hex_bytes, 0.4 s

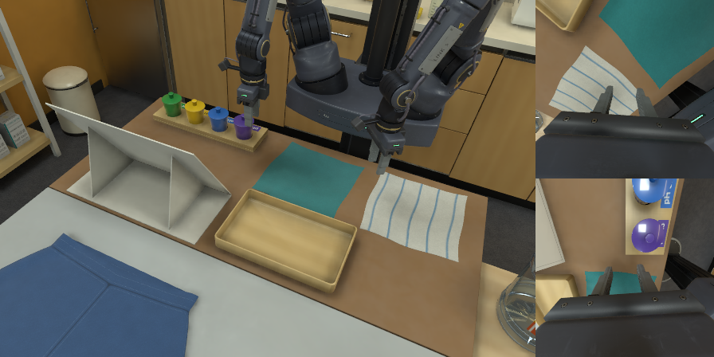R -25 684 980, -1 100 1, 34 0 94, 44. L 309 697 802, 0 100 0, -22 0 98, 42. Base. Camera 822, 2 69 73, 100 -3 0

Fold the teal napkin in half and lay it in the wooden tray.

4427458887FD7FF9CC9399048887D77FD7F2B739F3800800800
